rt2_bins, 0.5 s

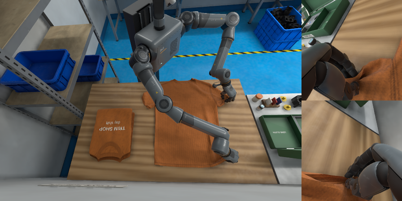R 775 -222 21, -3 -2 -100, 91 41 -3, 0, tips 17 44 121, 24 58 125, 6 55 124, -13 50 121. L 576 133 15, 0 -1 -100, -100 1 0, 11, tips 18 -37 120, 25 -62 123, 6 -68 123, -14 -67 121. Base. Camera 565 -567 957, -38 30 -87, 73 68 -8

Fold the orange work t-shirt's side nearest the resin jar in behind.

0 128 128 128 128 128 128 255 128 128 128 128 128 128 128 128 128 128 128 128 124 128 126 128 126 128 255 128 125 128 128 132 127 128 132 127 129 133 128 128 128 128
